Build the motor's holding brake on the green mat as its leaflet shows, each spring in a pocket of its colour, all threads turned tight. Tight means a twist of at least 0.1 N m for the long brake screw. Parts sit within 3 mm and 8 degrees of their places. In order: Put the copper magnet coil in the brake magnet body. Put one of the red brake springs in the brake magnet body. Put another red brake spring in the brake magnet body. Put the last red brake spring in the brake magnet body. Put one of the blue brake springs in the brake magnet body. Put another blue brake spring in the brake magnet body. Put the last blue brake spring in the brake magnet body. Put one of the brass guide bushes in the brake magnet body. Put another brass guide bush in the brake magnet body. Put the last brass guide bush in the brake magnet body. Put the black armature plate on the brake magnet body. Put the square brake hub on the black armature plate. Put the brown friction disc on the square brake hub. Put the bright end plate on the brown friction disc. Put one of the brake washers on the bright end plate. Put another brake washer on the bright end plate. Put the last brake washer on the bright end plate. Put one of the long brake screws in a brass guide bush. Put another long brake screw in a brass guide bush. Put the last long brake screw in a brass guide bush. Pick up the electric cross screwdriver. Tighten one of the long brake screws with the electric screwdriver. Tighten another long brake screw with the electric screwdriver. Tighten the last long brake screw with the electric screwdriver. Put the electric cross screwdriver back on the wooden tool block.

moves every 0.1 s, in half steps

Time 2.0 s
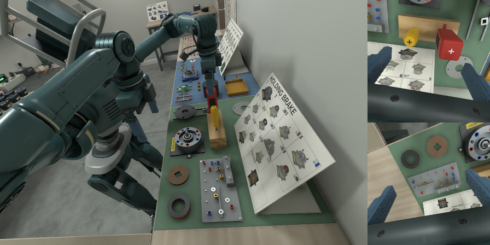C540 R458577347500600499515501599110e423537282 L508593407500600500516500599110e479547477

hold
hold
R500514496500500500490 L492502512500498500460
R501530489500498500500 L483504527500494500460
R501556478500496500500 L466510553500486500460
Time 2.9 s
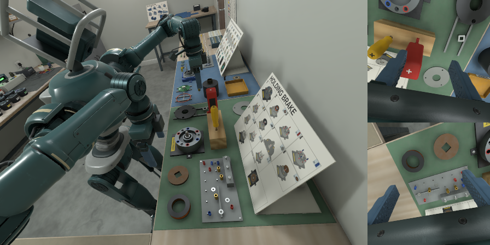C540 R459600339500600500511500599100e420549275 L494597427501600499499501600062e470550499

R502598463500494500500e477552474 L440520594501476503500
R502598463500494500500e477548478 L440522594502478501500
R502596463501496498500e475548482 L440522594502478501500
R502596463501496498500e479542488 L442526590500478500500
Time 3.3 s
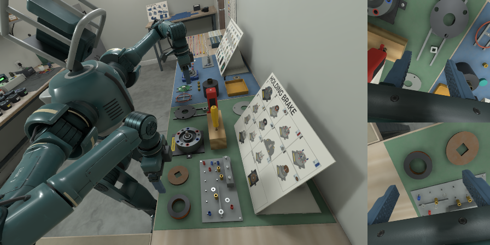C540 R460621330500600500508500600100e415560270 L481601447501600500482500598053e454557517

R504594464500496500500 L446538583499480502500
R504582469500496500500 L460564561501486503500
R501566474 L479588534502492501500
R502546481500498500500 L491602514502496501500
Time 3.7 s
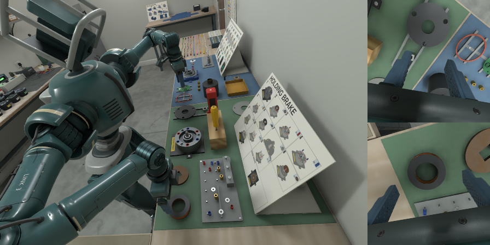C540 R460638324500600500505500600100e412567268 L473612460500600499471501596053e439567528

R501528489 L497606505
R500512496 L499594502
L500578500
L500554500
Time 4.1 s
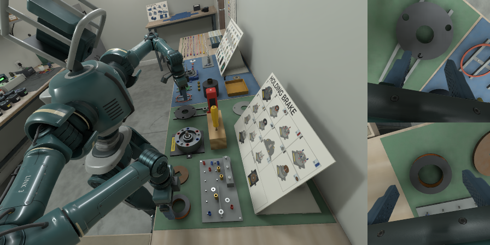C540 R460643322500600500504500600100e412568268 L472635461500600500470500596053e439572528

L500532500
L500514500
L500504500
hold
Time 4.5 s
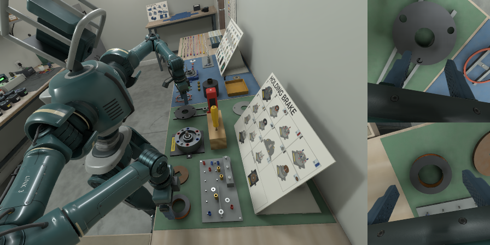C540 R460643322500600500504500600100e412568268 L472640461500600500470500595053e439572528

hold
R506504501
R510508502
R510508502501498498500
R508506502
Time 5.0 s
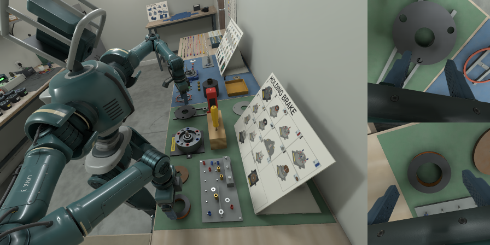C540 R462645322500600500504500600100e413568268 L472639461500600500470500595053e439572528

hold
hold
hold
R502512501498500499496
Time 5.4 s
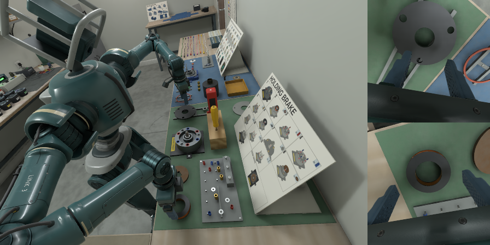C540 R462645322500600500503500600100e414569269 L472639461500600500470500595053e439572528

R502524501497500501500
R500536500
R500540500
R500534500
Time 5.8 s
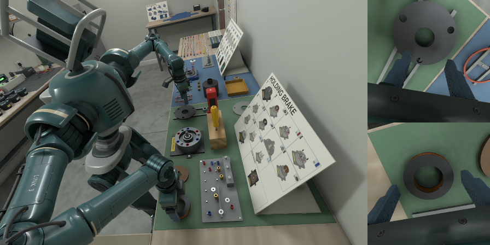C540 R463652322500600499503501600096e417571269 L472639461500600500470500595053e439572528

R501522498
R500510500
hold
hold
hold
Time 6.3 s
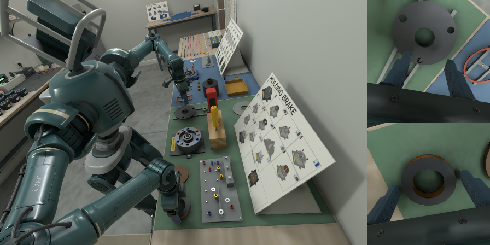C540 R463655322500600499503501600096e417572270 L472639461500600500470500595053e439572528

R500500500500500500460
R500500500500500500460
R500500500500500500460
R500500500500500500460
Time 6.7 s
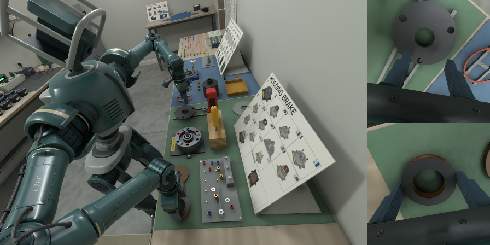C540 R463655322500600499503501600082e417572270 L472639461500600500470500595053e439572528

R500500500500500500490
R500500500500500500490
R500492500500500500490e500488500
R500478500e499486502
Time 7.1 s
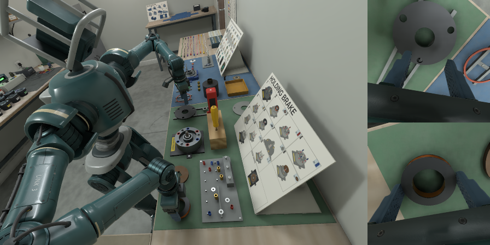C540 R463654322500600499503501600082e417571270 L472639461500600500470500595053e439572528

R503466521e497492496 Le503492499
R508460554e542486518
R514460582e577474534
R518464597
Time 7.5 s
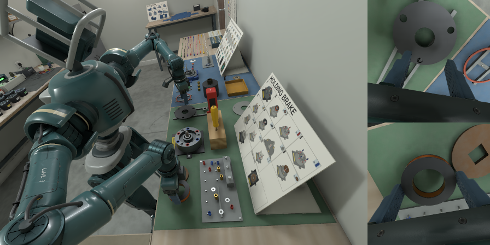C540 R465646335500600499503501600082e426567273 L472639461500600500470500595053e439571528

R518470603
R516472603
R518470603
R517470605e580482580
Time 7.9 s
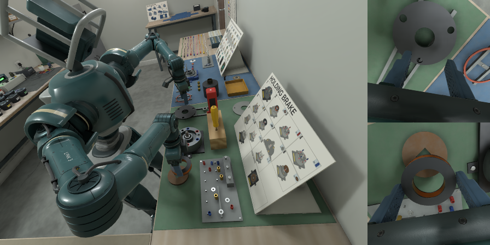C540 R468640358500600499504501600082e445565287 L472639461500600500470500595053e439571528

R518470603e572478587
R519470604
R519470604
R518472603
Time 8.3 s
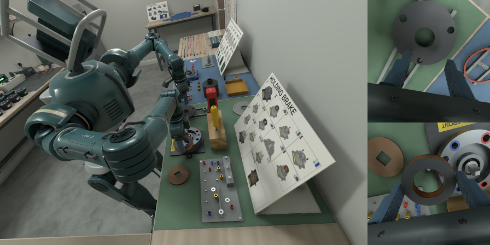C540 R472633381500600499503501600082e459561307 L472639461500600500470500595053e439572528

R516480594
R514492578
R509510555
R504530529
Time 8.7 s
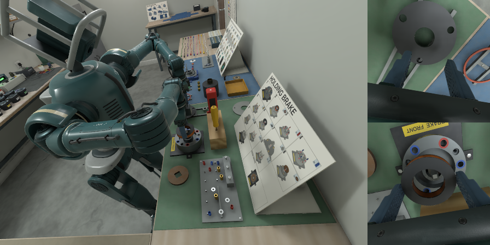C540 R474634397500600499503501600082e466562323 L472639461500600500470500595053e439572528

R502538510
R501532503e504512506
R500520500e502504505
hold
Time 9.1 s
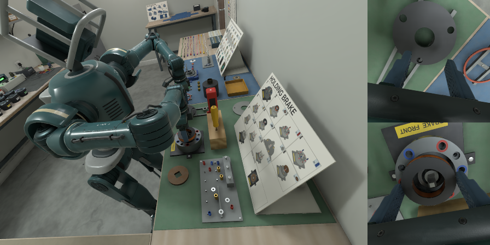C540 R474640397500600500503500600082e467565325 L472639461500600500470500595053e439571528

hold
hold
hold
R501502503
R502508505
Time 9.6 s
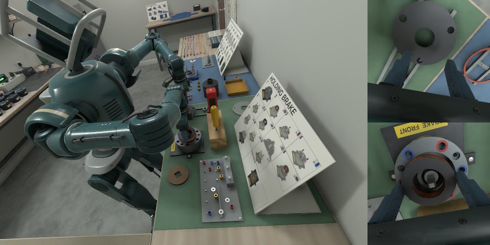C540 R474641398501600500503500600082e467565325 L472639461500600500470500595053e439571528

R501510507
R500510504
R501508503
R500506500
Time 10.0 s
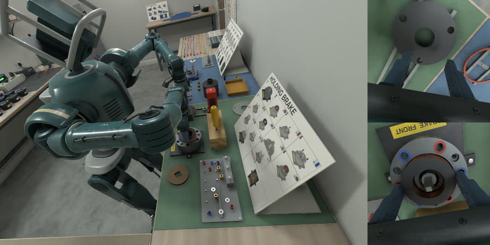C540 R475643398501600499503500600082e467567327 L472639461500600500470500595053e439571528

R500502500
hold
hold
R500506500
R500514500
